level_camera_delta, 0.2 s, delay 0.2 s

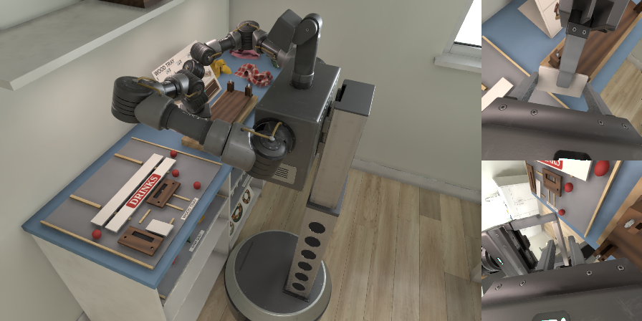R -160 759 1103, 10 59 -80, -7 81 58, 26. L -158 761 1085, -8 82 57, 99 1 13, 85. Base. Camera 948, 2 67 74, 100 -3 0

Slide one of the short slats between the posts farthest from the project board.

R500502497500500500474 L500500500500500500490 B500500500
